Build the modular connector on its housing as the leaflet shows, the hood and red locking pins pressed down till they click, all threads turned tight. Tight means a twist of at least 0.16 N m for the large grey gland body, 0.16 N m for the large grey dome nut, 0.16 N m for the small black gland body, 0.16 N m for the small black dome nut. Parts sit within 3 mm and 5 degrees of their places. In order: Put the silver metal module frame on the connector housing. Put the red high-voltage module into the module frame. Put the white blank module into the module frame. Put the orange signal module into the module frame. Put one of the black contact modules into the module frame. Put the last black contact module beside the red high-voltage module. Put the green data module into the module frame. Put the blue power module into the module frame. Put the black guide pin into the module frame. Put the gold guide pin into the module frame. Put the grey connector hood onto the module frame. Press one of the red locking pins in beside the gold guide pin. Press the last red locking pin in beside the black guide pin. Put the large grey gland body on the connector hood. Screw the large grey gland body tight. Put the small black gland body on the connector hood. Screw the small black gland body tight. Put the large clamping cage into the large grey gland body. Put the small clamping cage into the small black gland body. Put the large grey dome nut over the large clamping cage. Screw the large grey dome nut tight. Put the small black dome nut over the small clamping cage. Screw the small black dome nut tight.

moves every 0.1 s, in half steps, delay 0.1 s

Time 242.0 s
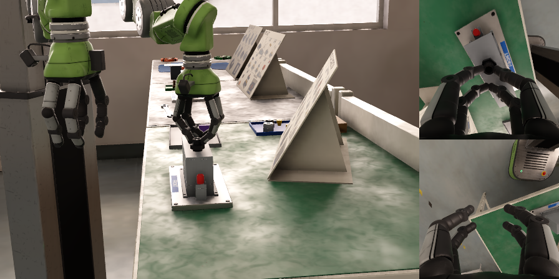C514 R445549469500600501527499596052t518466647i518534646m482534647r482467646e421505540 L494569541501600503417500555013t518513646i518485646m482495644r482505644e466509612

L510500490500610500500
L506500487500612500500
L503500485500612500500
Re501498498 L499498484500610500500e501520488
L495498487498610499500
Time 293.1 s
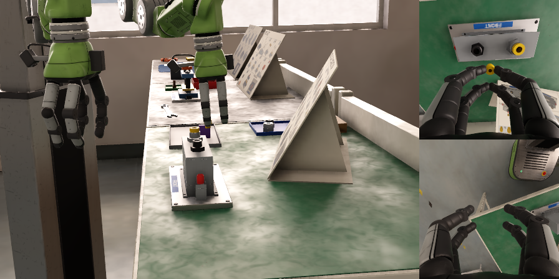C514 R445549469500600501527500596052t518466647i518534646m482534647r482467646e421505540 L499561541507600501500499600010t518515646i518488646m482496646r482506646e467507611

L483500486
L492500494
hold
L499498502497500501500
hold
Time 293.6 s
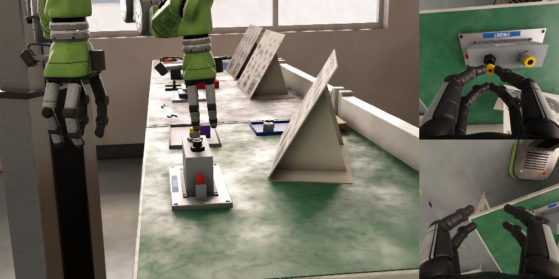C514 R445549469500600501527499596052t518466647i518534646m482534647r482467646e421505540 L495561537507600500500500600010t518515646i518488646m482496646r482506646e466507610

hold
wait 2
L499500504
L500500507
hold
hold
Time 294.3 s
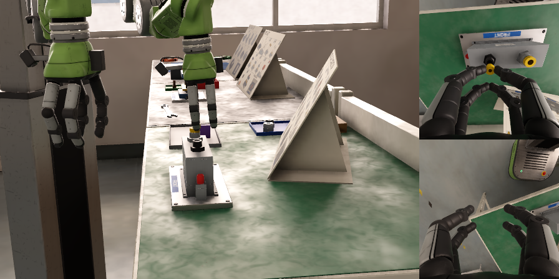C514 R445549469500600501527499596052t518466647i518534646m482534647r482467646e421505540 L495561537507600499500501600010t518515646i518488646m482496646r482506646e466507610

L499498502
hold
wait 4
L499500502502500501500
L498502499504500501500
L499504497506500499500
